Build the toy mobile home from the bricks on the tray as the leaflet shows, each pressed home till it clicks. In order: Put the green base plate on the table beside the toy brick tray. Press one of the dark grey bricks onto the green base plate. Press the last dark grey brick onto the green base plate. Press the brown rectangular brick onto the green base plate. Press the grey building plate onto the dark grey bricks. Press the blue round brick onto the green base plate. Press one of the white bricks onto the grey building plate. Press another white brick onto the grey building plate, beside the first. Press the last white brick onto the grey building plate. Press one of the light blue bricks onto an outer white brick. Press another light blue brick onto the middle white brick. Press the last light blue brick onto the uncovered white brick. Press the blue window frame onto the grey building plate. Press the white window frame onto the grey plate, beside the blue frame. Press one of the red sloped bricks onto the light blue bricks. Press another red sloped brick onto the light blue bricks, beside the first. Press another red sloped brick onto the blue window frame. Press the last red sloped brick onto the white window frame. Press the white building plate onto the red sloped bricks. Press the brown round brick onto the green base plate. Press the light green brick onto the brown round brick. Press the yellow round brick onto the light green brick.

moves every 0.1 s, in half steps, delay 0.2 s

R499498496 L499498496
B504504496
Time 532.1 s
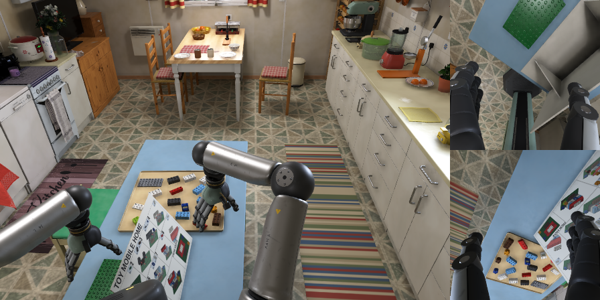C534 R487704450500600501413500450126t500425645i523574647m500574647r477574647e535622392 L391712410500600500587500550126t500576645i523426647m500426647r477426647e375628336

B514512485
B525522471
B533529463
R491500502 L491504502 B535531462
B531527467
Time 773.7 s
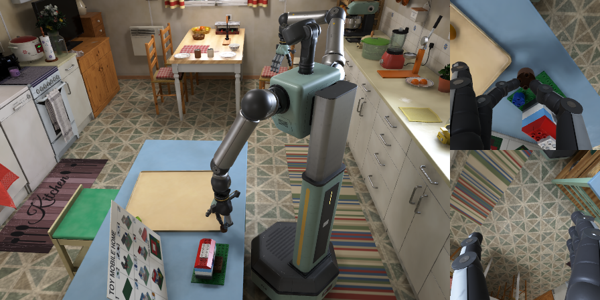C534 R586680748500600501424500435126t500425645i523574647m500574647r477574647e648598701 L491757486501600502562501421014t500516645i523414642m500485647r477414642e524615484

L505526483
hold
L504502499
hold
hold
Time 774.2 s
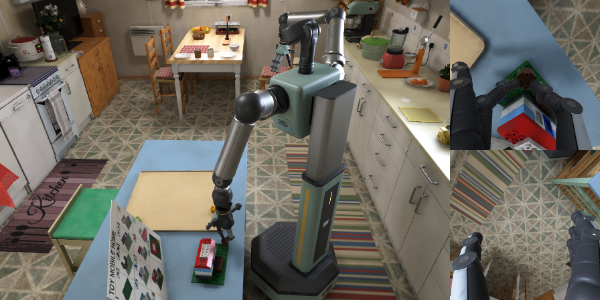C534 R586680748500600501424500435126t500425645i523574647m500574647r477574647e648598701 L492762475500600501563501422014t500516645i523414642m500485647r477414642e520618483

L502508499
L500514497502500499500
L502516499
L503514500
L503514500
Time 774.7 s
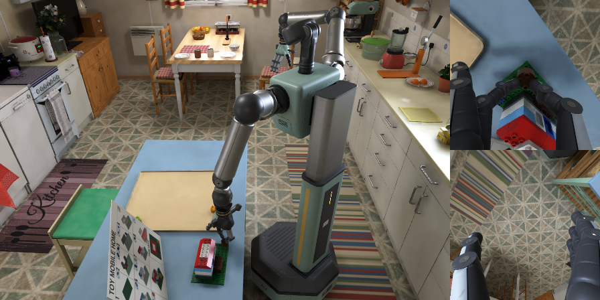C534 R586680748500600501424500435126t500425645i523574647m500574647r477574647e648598701 L492763475501600501563501422014t500516645i523414642m500485647r477414642e519619483

L504514499
hold
hold
hold
L503508500
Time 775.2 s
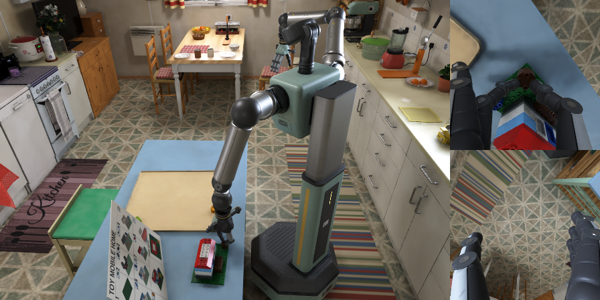C534 R586680748500600501424500435126t500425645i523574647m500574647r477574647e648598701 L492766475501600502563501422014t500516645i523413642m500485647r477414642e517622482

L503514500
L504520502
L502522503
L502522503
hold
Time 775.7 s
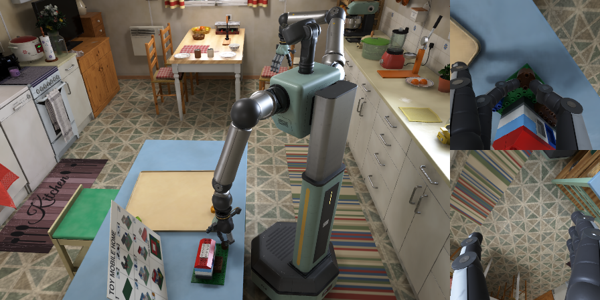C534 R586680748500600501424500435126t500425645i523574647m500574647r477574647e648598701 L492767475501600501563500422014t500516645i523413642m500484647r477414642e517623482

hold
L503510500
L503500500t500490496i500497498m500517493
L503498500t500493497i500496497m500512495r500496497
Lt500501499i500493495m500502498r500492494
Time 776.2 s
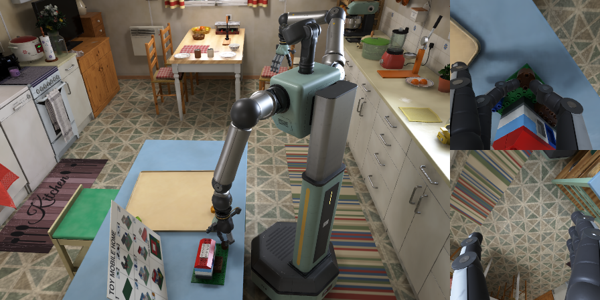C534 R586680748500600501424500435126t500425645i523574647m500574647r477574647e648598701 L492767475501600501563500422014t500516645i523413641m500484647r477414642e516623482

Lt500506500i500488491m500496500r500485489
Lt500507500i500488491m500494500r500486489
Lt500506501r500490492
hold
Li500496497m500499500r500496496
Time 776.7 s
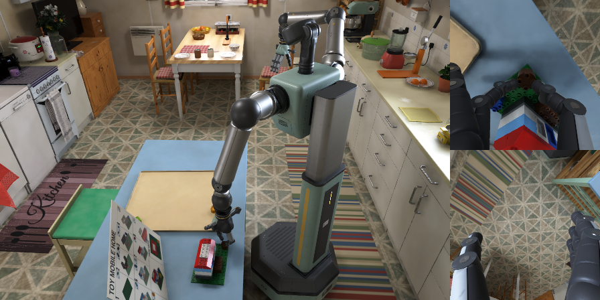C534 R586680748500600501424500435126t500425645i523574647m500574647r477574647e648598701 L492767475501600501563500422022t500520644i523404635m500481646r477400632e517622482

L503498500i500496496
L501478502
L496458511i500497497
L480452539500502500500
L459456571500506500500t500502500m500498500
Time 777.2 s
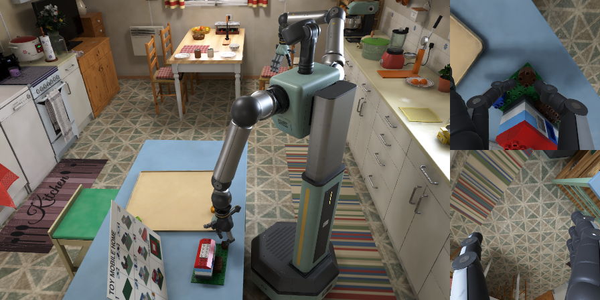C534 R585680748500600501424501435126t500425645i523574647m500574647r477574647e648598701 L491764476501600501563500422026t500523645i523400631m500479646r477400632e518621482

L444472590500514500500t500503500m500497500
L436486599500520500500e444514513
L435496605500524500500e436528512
L435498605500524500500e429536513
L435498605500524500500
